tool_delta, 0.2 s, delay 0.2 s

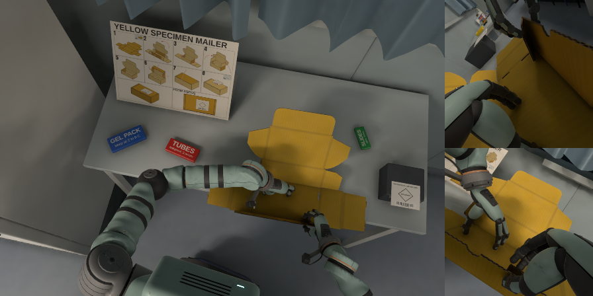R 265 1199 200, -33 91 26, 17 -21 96, 18, tips 12 24 105, 18 55 105, 3 54 106. L 184 1256 305, 1 100 0, -100 1 1, 68, tips 12 0 105, 17 -79 106, 3 -81 105. Base. Camera 2070, 0 94 35, 100 0 0

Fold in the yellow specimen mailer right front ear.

R509500480500500500497t501502500i500499500m500500500 L500502508499500500501t501501500i500500500m500501500 B500500500
